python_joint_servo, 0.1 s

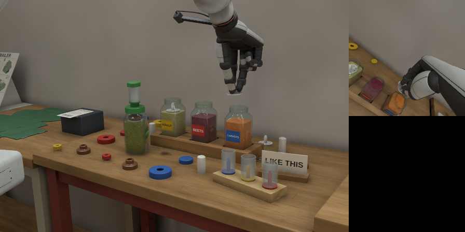R joints 56 33 78 27 47 -75, 562 -545 201, 8 -4 -100, 95 -30 8, 0, tips 21 54 177, 34 75 179, 9 74 178, -14 58 87, -31 57 80. Torso joints 518. Base. Camera -568 -695 393, 93 27 -24, 27 -96 -3
arm.servo_j([0.975, 0.573, 1.370, 0.466, 0.816, -1.305])
arm.gripper.move(0.000)
arm.move_thumb(0.021, 0.054, 0.177)
arm.move_index(0.034, 0.075, 0.179)
arm.move_middle(0.009, 0.074, 0.178)
arm.move_ring(-0.014, 0.058, 0.087)
arm.move_little(-0.031, 0.057, 0.080)
torso.move(0.518)
base.move(0.000, 0.000, 0.000)

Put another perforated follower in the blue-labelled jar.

arm.servo_j([1.048, 0.630, 1.289, 0.464, 1.010, -1.550])
arm.move_thumb(0.022, 0.058, 0.176)
arm.move_index(0.033, 0.072, 0.178)
arm.move_middle(0.009, 0.073, 0.177)
arm.move_ring(-0.015, 0.058, 0.087)
arm.move_little(-0.030, 0.057, 0.080)
